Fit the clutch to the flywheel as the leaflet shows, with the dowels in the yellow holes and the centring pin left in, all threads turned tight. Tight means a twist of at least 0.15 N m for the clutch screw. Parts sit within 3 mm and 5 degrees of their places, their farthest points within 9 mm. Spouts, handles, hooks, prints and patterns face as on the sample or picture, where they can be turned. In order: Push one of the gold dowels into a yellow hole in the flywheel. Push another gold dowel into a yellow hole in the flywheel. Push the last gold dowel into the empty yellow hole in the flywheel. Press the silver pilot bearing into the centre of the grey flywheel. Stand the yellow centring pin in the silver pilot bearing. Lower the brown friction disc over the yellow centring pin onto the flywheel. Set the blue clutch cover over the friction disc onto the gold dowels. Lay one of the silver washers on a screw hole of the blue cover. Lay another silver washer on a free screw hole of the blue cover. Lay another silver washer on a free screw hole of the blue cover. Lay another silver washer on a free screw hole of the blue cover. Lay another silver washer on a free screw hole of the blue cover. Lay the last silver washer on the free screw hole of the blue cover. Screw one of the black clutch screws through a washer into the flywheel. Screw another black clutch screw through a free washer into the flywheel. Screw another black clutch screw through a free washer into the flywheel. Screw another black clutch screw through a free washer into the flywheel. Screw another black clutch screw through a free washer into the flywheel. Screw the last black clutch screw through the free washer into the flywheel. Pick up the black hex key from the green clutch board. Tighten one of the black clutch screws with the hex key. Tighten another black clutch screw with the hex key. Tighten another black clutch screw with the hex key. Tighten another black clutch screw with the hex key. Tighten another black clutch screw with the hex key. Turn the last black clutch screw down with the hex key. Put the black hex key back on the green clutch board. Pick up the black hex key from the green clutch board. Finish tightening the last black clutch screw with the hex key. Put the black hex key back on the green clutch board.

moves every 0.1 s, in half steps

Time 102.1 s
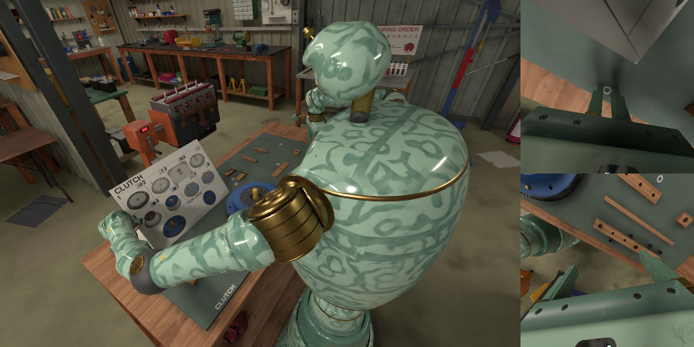C536 R551633484500600500486500599110e622586481 L384679377500600502597500476015e435609327

hold
L500504500500500500494
L500504500500500500504
hold
hold
L502504499
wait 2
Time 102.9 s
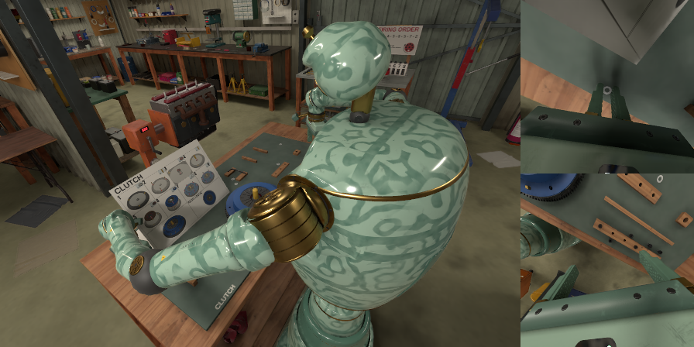C536 R551633484500600500486500599110e622586481 L384679377500600501597500476015e435609327

L509486498
L520468499
L544456502
L572456505502502499500
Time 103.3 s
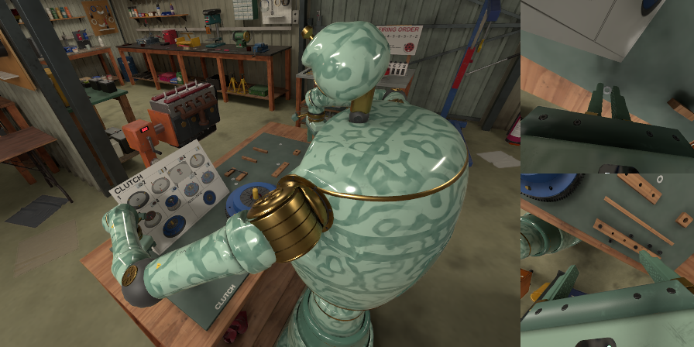C536 R551633484500600500486500599110e622586481 L389673378500600502597501476015e434608321

L590466511500504497500
L596478518
L597484525499504498500
L595486532
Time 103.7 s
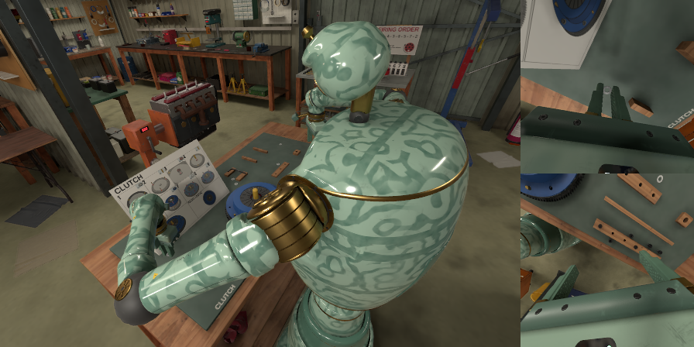C536 R551633484500600500486500599110e622586481 L412667382499600502596501473015e435608313

L593486539500502497500
L593482545500504497500
L589482550
L586486553500504500500
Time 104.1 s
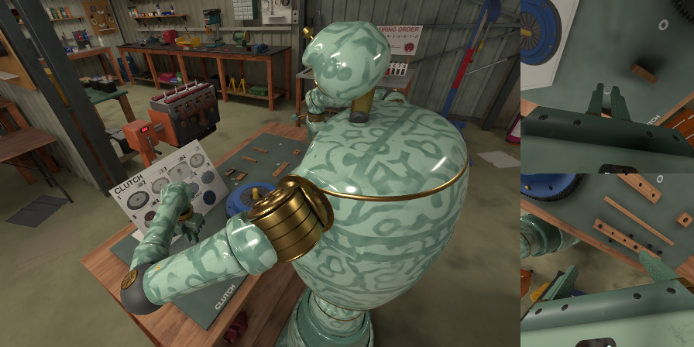C536 R551633484500600501486500599110e622586481 L432664392500600502596500471015e435609317

L586490556
L586490556499504498500e507516562
L585492554
L583494555500502500500
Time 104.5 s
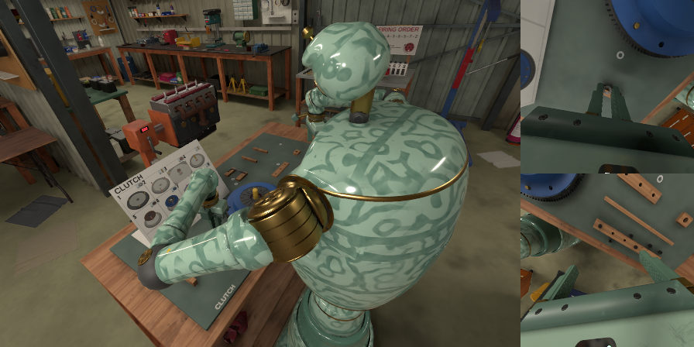C536 R551633484500600501486500599110e622586481 L450662404500600501595500469015e436612331

L583496555500504500500
L585498554
L581504547502502499500
L571510537502504499500e530518551
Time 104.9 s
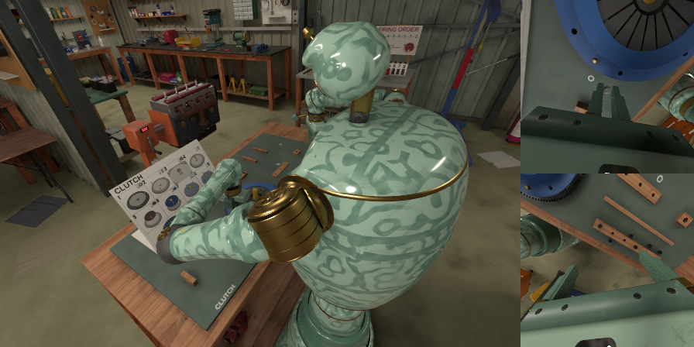C536 R551633484500600501486500599110e622586481 L468662416500600501594500467015e441613347

L549518524
L527522514
L510516505
hold
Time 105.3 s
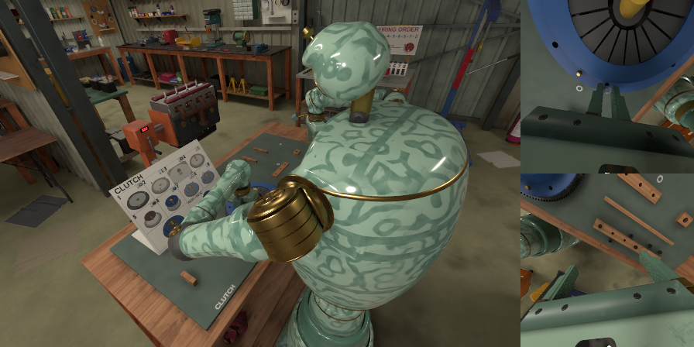C536 R551633484500600500486500599110e622586481 L474666418501600501594499466015e445617351

hold
hold
L502508499
L502518499
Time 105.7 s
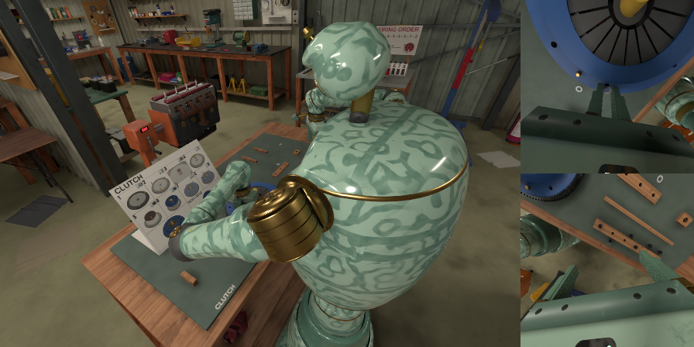C536 R551633484500600500486500599110e622586481 L474668418501600500594499466015e445617351

L500520500
L500516500501500502500
L500512500
L500506500500500500510
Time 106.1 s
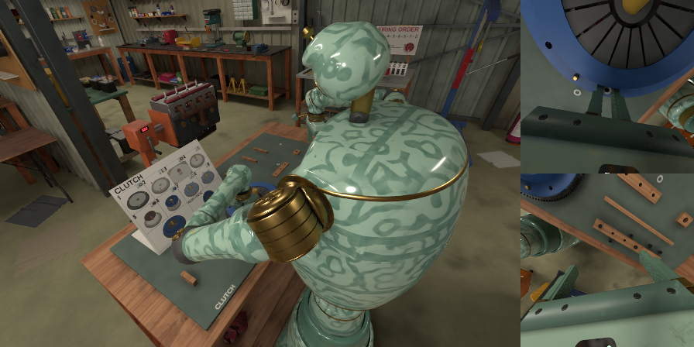C536 R551633484500600500486500599110e622586481 L474671418500600501594500466015e447619350

L502502499500500500506
hold
hold
hold
hold
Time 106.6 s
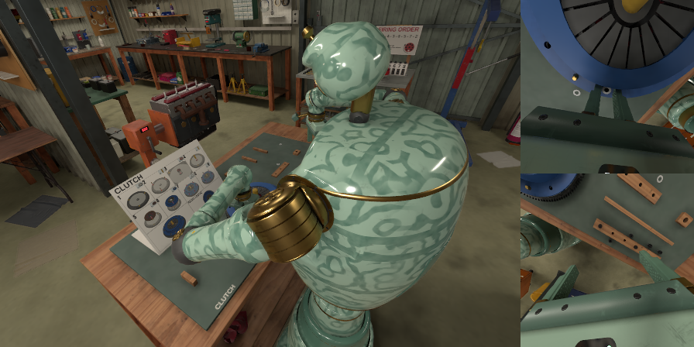C536 R551633484500600500486500599110e622586481 L474671418500600501594500466021e447620350

L500482500500500500504
L499464498
L496462498500502500500
L492472496500508500500
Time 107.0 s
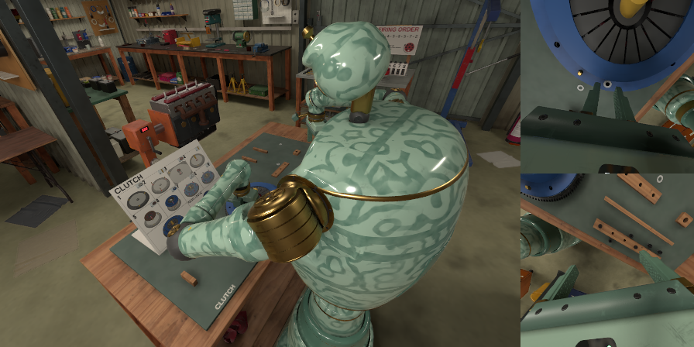C536 R551633484500600500486500599110e622586481 L473665418500600501594500465025e445616351

L479488494500516500500
L467506491500522500500
L458516488500528500500e501514473
L456520488500532500500
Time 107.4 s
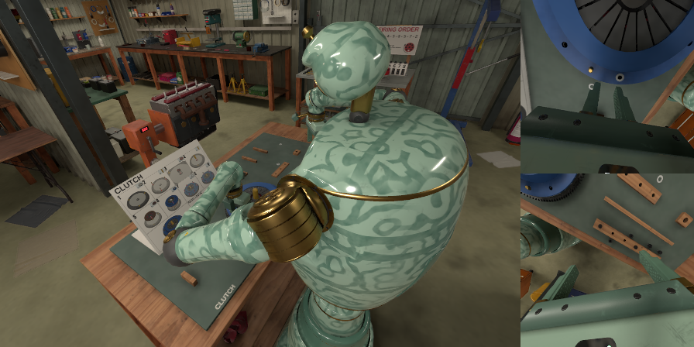C536 R551633484500600500486500599110e622586481 L465666416501600501585500448025e443617347

L457524486500532500500
L461526488500528500500
L469522492500522500500
L481516495501514502500
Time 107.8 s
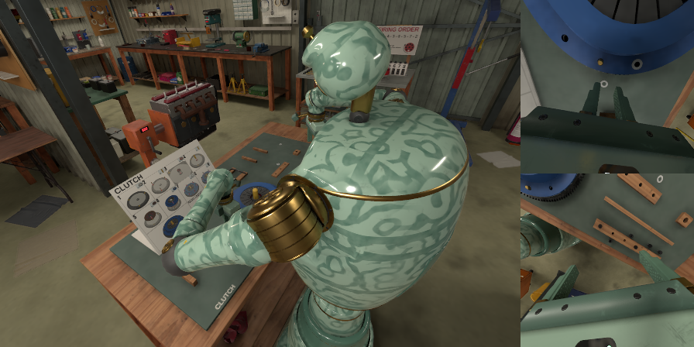C536 R551633484500600500486500599110e622586481 L458671414501600501574500432025e444619343

L492508496501506502500
L499502498500502500500
hold
hold
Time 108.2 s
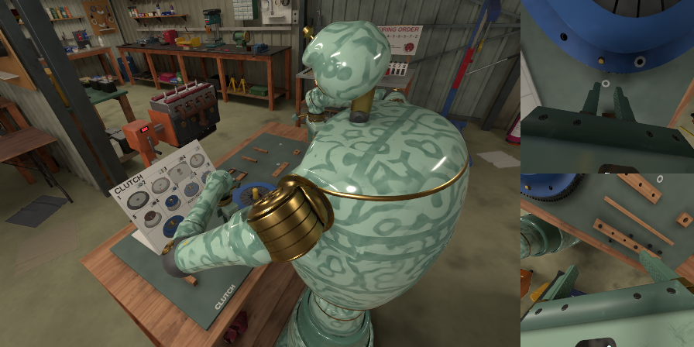C536 R551633484500600500486500599110e622586481 L457672414501600501572500431025e444619342

L498512501
L494526502
L496528501
L498524501
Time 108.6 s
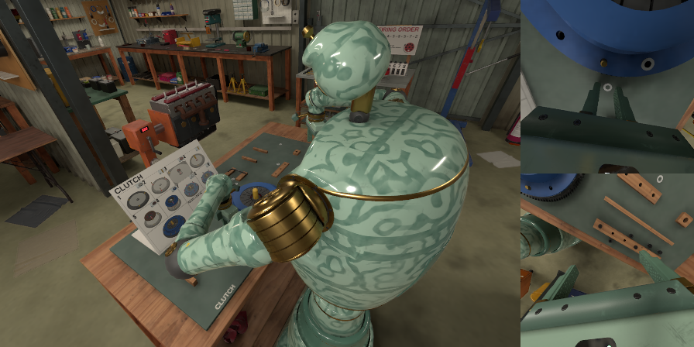C536 R551633484500600500486500599110e622586481 L456677414501600501572500431025e445621342

L500516500
L502510499
hold
hold
L500502500500500500485
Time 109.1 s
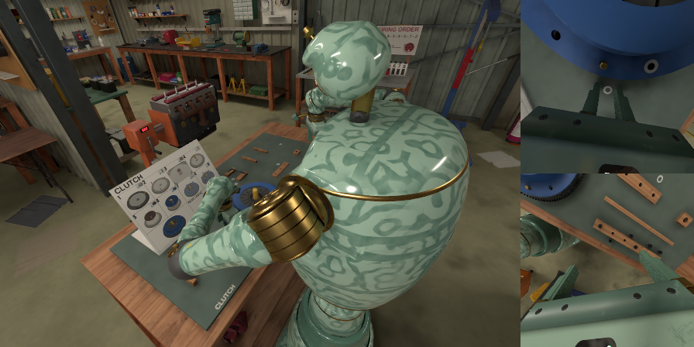C536 R551633484500600501486500599110e622586481 L456679414501600501572500431025e446622342

hold
hold
hold
L502502499500500500496
L502502499500500500504
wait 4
L500484500
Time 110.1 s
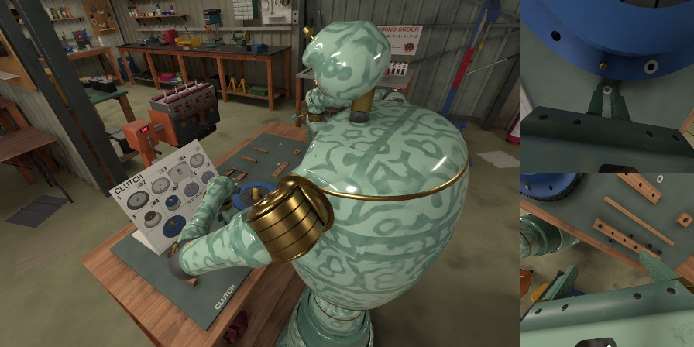C536 R551633484500600500486500599110e622586481 L456679415501600501572500431014e446622342

L500466503500504500500
L499452517500512500500
L500448531500522500500
L499458543498528501500
